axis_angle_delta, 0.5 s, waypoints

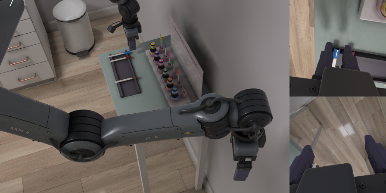R 640 -178 356, 0 0 -100, 0 -100 0, 94. L 273 539 48, -5 -1 -100, 32 -95 -1, 21. Base. Camera 492 -605 1162, -10 60 -79, 100 7 -7

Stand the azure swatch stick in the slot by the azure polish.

right position: 0.0 0.0 0.0
left position: -0.4 -0.2 -0.8; rotation: -0.33 0.94 -0.03 10.9
base: 0.1 0.0 0.0
